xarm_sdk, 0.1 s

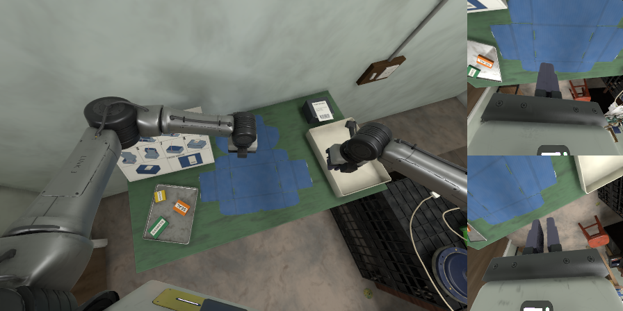R 483 -270 296, -1 0 -100, 17 -99 0, 10. L 477 44 245, 0 0 -100, 21 -98 0, 0. Base. Head 13 69. Camera 214 13 883, 35 8 -93, 23 -97 0
right.set_servo_cartesian([482.8, -269.6, 296.3, -179.9, 0.4, 9.6])
right.set_gripper_position(94)
left.set_servo_cartesian([477.3, 44.1, 245.5, -180.0, 0.1, 12.0])
left.set_gripper_position(0)
base.move(0.0, 0.0, 0.0)
head.move(13.2, 68.8)

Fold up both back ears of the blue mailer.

right.set_servo_cartesian([502.0, -233.5, 240.2, -179.9, -0.1, 12.1])
right.set_gripper_position(0)
left.set_servo_cartesian([484.7, 56.7, 179.3, -179.9, -0.1, 14.8])
